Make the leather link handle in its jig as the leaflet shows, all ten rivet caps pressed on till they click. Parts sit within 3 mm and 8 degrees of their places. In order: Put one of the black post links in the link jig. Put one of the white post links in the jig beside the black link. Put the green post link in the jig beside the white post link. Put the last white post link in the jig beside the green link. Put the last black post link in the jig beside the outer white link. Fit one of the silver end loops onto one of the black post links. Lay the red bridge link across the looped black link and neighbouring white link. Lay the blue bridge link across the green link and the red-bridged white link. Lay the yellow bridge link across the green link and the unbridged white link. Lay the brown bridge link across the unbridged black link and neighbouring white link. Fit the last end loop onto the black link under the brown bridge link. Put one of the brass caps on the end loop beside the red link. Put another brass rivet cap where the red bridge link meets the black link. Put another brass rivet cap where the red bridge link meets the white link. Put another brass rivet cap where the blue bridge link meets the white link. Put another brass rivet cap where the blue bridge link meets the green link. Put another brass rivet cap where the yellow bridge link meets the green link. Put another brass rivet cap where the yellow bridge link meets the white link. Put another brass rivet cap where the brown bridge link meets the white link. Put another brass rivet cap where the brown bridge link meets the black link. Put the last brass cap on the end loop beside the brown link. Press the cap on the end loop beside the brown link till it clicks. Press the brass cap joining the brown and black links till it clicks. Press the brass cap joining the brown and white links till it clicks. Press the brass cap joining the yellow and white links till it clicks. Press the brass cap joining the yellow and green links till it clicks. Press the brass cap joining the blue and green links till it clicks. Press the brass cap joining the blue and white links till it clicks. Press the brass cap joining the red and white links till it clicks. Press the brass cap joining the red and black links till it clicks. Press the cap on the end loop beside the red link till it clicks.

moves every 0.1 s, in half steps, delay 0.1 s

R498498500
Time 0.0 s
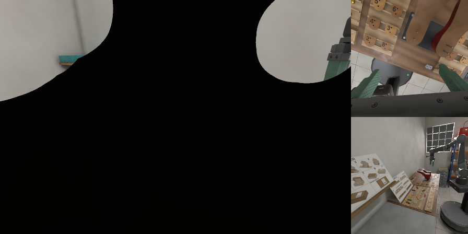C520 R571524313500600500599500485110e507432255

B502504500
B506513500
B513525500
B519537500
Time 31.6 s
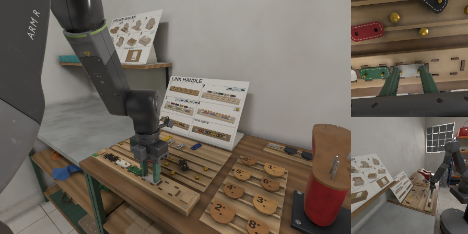C520 R477591359500600500581500441038e456449326

R500500498500500500508
hold
hold
hold
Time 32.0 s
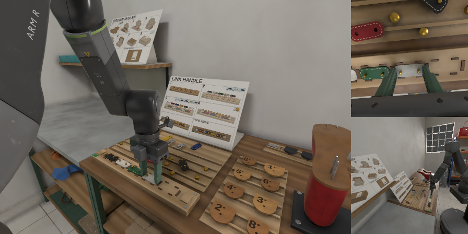C520 R477592359500600500581500441048e457449326

hold
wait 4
R498500500
hold
hold
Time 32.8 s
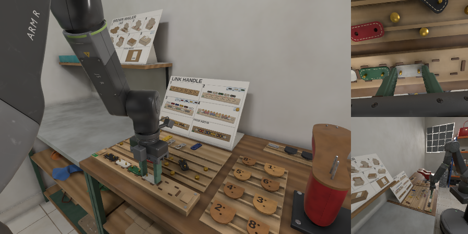C520 R477592359500600500581500441046e456449327

hold
R499474498
R504452501500502500500
R529458517500516500500
R557480536500532500500
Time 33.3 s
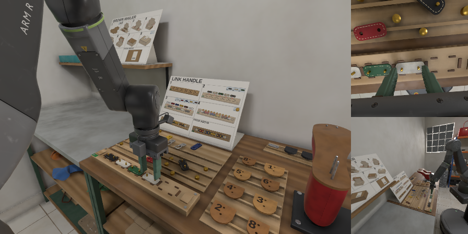C520 R477587359500600500580500440046e456446322

R569494545500546500500
R571498548500554500500
R569502545500558500500
R567506545500556498500
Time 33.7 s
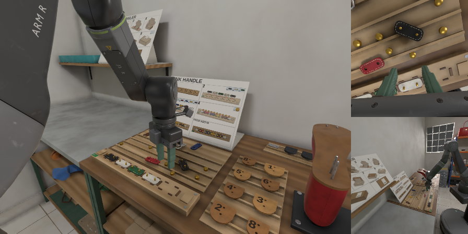C520 R491584369499600500558500419046e463449325

R555516536500548498500
R539522526500538500500
R520516513500522500500
R505504503
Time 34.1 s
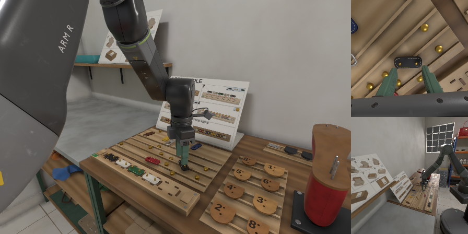C520 R503588377499600500525500403046e470455331

hold
hold
hold
hold
R499516498
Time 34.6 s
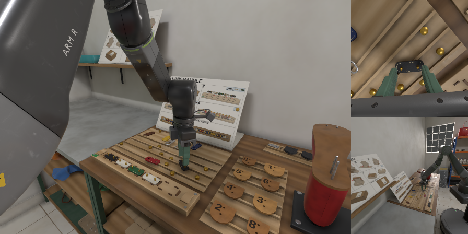C520 R503588378500600500522500403046e471456332

R499530498502500499484
R500522498
R499506498
hold
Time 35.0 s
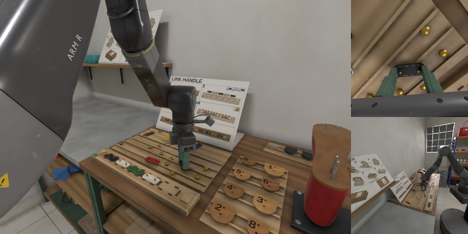C520 R503592377500600500522500403046e472458334

hold
R500498500
hold
hold
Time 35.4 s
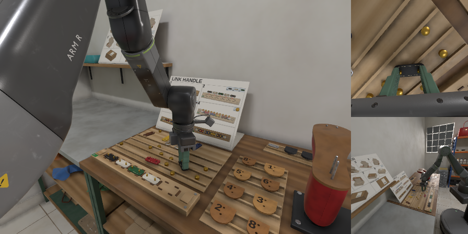C520 R503592377500600501522501403038e472458334

hold
hold
R499474498
R496452493500496500500
R485454468500484498500
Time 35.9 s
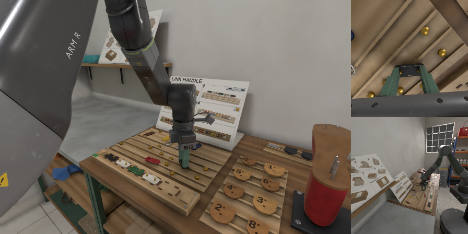C520 R503588377500600501523501403038e470455331

R473474440501468496500
R466488426501454494500
R465496424501446494500
R465504424500442492500
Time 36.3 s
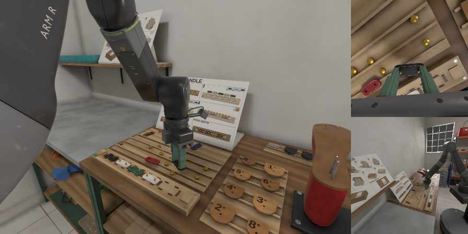C520 R497584363503600502552500415038e466447322

R468508427500442492500
R473516440499452494500
R480522456499464496500
R489518477499480496500
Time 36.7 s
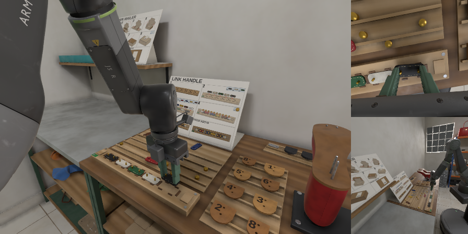C520 R492588350507600504579497439038e463445319

R496506491500492498500
hold
hold
hold
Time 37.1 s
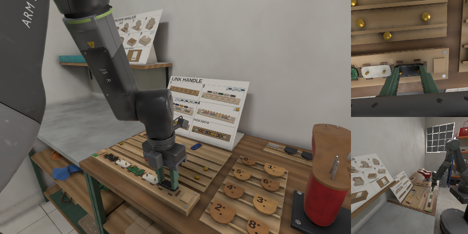C520 R491589349508600505581496441038e463445320

R500508500
R498516500
R498512500
R499504498
R499502498496502507500
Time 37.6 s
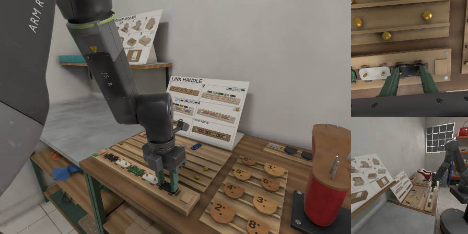C520 R491591349508600505581496441038e463447322

R500504498492500517500
R500504500495500513500
R500502500499500506500
hold
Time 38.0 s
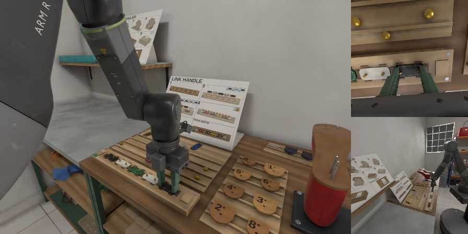C520 R491591349500600501581500441038e466448323

hold
R499500498500500500510
R499500498500500500508
hold
hold
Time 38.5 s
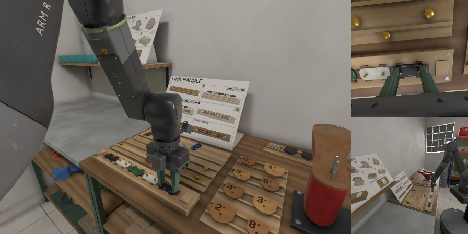C520 R491592349500600501581500441047e466448323

hold
hold
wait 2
R498474500
R501452504500500500486
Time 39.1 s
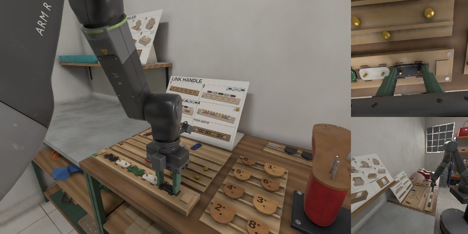C520 R491590349500600501581501441046e465447321

R508458537
R515480574498502501500
R521492593495502503500
R522492596495502503500
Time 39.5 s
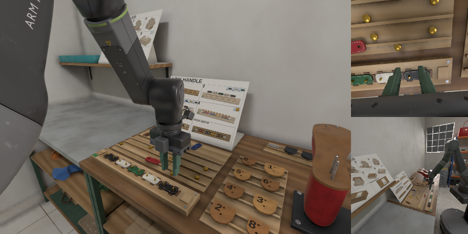C520 R494584362499600499580500440032e465447322

R521492593495504503500
R519494593495504503500
R521498593495504505500
R521500591495502505500
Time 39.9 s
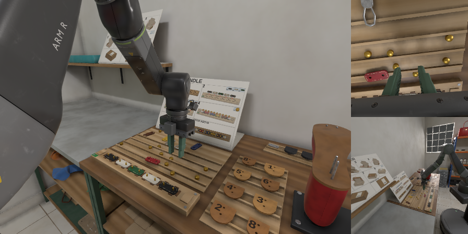C520 R498583380497600495579500439032e467453330

R521502591495502503500
R519504593497504503500
R519508591497504503500
R520514587495502503500
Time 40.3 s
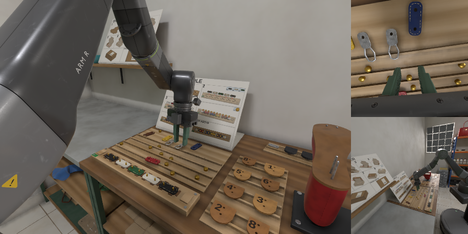C520 R502584401493599491577500437032e470465342

R516524572496502501500
R510528552498502501500
R506518526
hold
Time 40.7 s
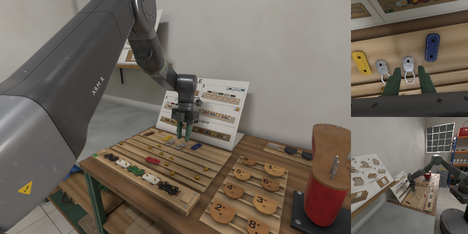C520 R505589415491599488576499436032e473480353

hold
hold
R497512497
R497526497
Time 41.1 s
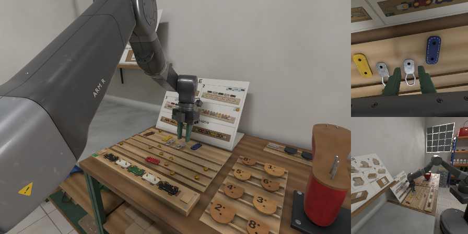C520 R505589415492599488576499436032e473480353

R495528497
R497520495
R499510496
hold
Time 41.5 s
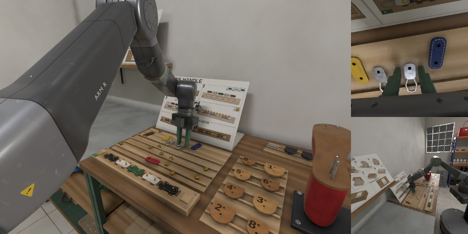C520 R504595415492599488577499436032e473483355

hold
R498498500500500500481
hold
hold
hold
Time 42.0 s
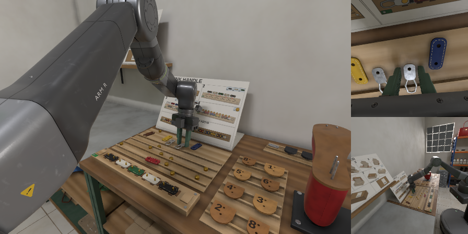C520 R504595415492599488577499436022e473483355

hold
hold
R502474500
R496450501500504500500
R463442491501518496500
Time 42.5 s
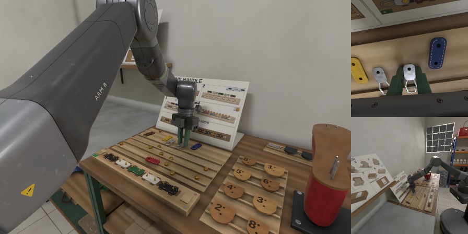C520 R505592415492599488576499435021e473480353

R421454477499534494500
R398468469500548492500
R393484466500558492500
R393492466500564492500
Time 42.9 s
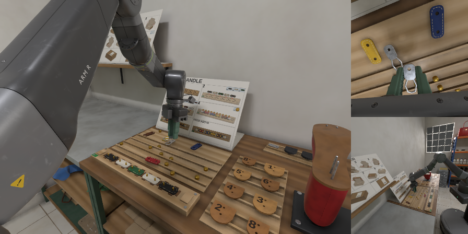C520 R488583410494599491555496417021e461468346

R393494468502564492500
R393496468502564492500
R393498468502564492500
R393502468503564495500
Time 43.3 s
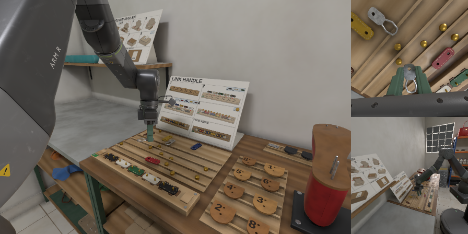C520 R468583404496600494517495402021e451461342

R394504468503564495500
R395506466503566495500
R397510467505564497500
R414518473505554497500
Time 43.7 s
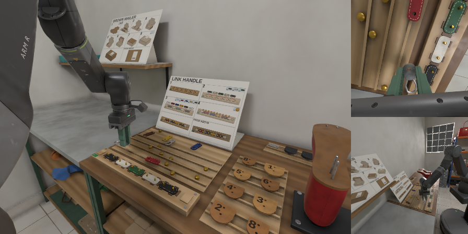C520 R445584397499600497469497405021e438457336

R439524481502542499500
R468518488500524500500
hold
R500498498502502500500
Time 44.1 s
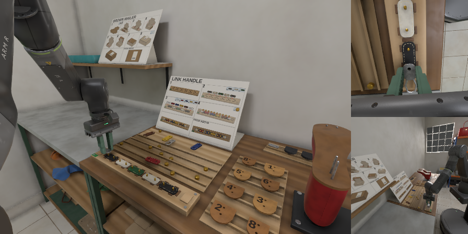C520 R431588393500600499442500419021e430457335

hold
hold
R502500499
R503506497
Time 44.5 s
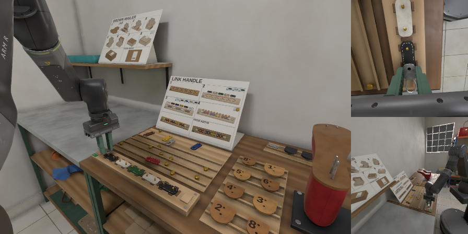C520 R431588393500600500441500419021e429457335

R503514497
R501520496
R500514498
hold
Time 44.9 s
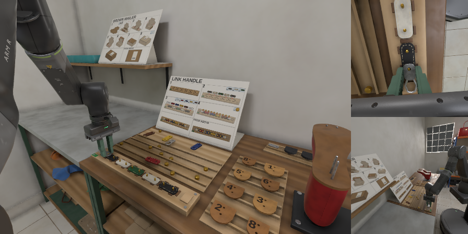C520 R431592392500600500441500419021e429458336

hold
R500498498500500500510
R500498498500500500508
hold
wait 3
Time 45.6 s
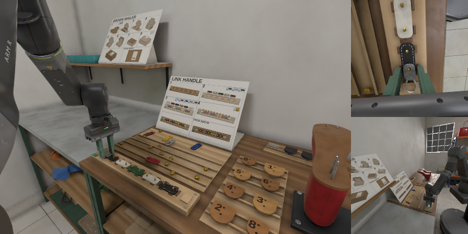C520 R431592392500600500441500419029e429459337

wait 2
R502474499
R509452498500500502506
R539458491
R572478484500498500500
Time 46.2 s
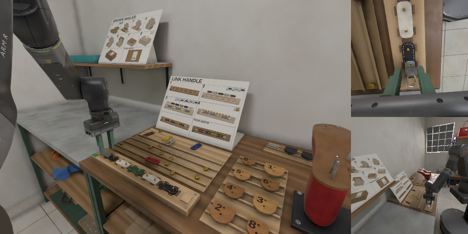C520 R435585392500600500441500419029e432455333

R591490481500496500500
R593492481500494500500
R593498481500494500500
R591502481500494498500
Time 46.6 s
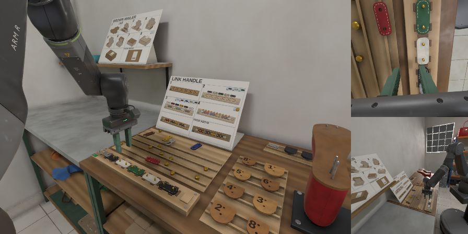C520 R452584389499600500444500417035e440453332

R591508481500494498500
R587514482500494498500
R570522484500496500500
R550526487500496500500
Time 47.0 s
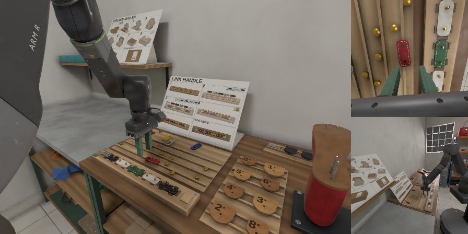C520 R471586386500600500448500415035e450453333

R527518492
R509506496
hold
hold
R498508500
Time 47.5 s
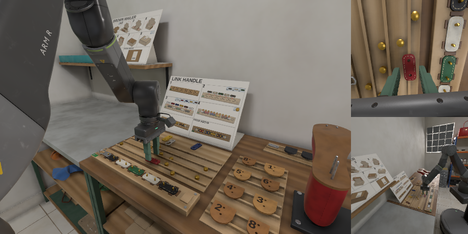C520 R476589385500600500449500414035e455455335

R498518500
R498520500
R500514500
R500508498
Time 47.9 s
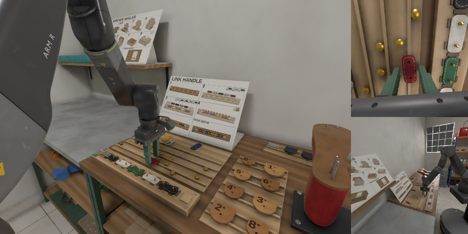C520 R475592385500600500449500414035e455457337

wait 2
R499498498500500500482
hold
R500498500
hold
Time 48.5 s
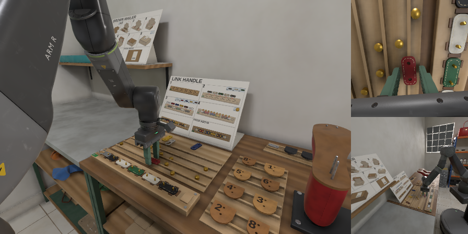C520 R475594385500600500449500414035e455458338

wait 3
R499500498500500500492
hold
hold
R500474498
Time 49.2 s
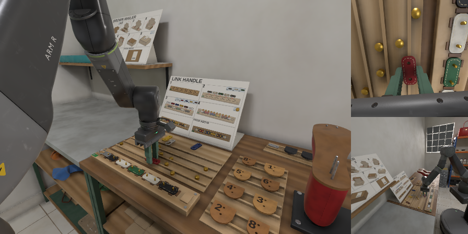C520 R475593385500600500449500414025e455458338

R495452497
R466450498500502500500
R435466499500504500500
R416482498500506500500
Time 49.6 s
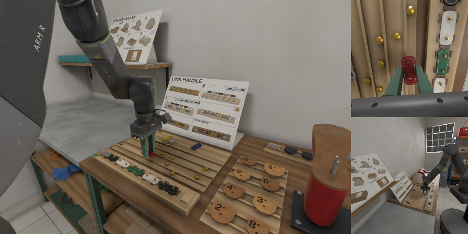C520 R468585385500600500448500415025e450452332

R412492499500508500500
R412500499500508500500
R416504498500506500500
R431514498501506502500
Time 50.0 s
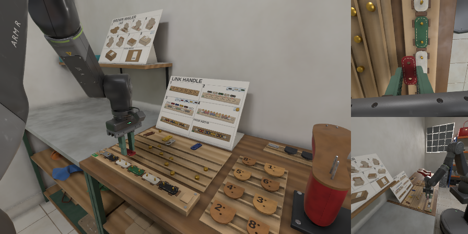C520 R450585384501600500443500418025e440451330

R449522498
R474516498
R492504498500500500500
hold
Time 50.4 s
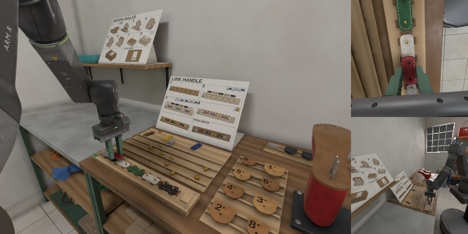C520 R443588384500600500442500419025e436453332

hold
hold
R502504499
R502508499
R502516499
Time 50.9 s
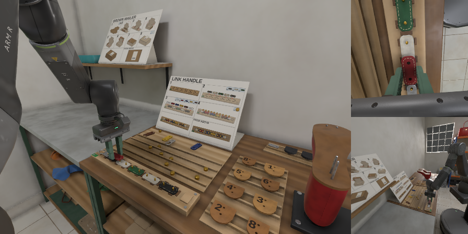C520 R443589384500600500442500419025e436454332

R502520499
R500514498
hold
hold
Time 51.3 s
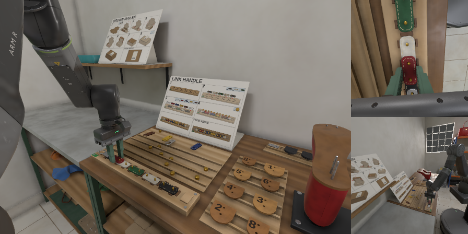C520 R443591384500600500442500419025e436455334

R500500498500500500510
R500500498500500500508
hold
hold
hold
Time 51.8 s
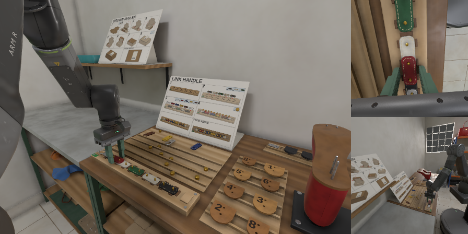C520 R443592384500600500442500419033e435455334

hold
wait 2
R500474498
R508452500500498500503
R540456512500486500500
